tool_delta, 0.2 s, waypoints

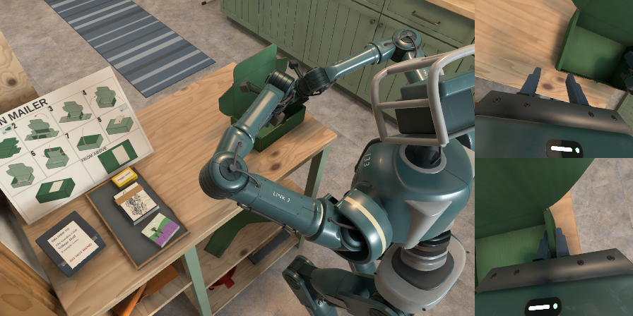R 147 877 985, -41 80 45, 74 0 67, 9. L 54 780 752, -20 96 20, 68 -1 74, 50. Base. Camera 1761, -1 77 63, 100 2 0

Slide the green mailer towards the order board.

R502500502500500500498 L499499497500499500500 B500500500
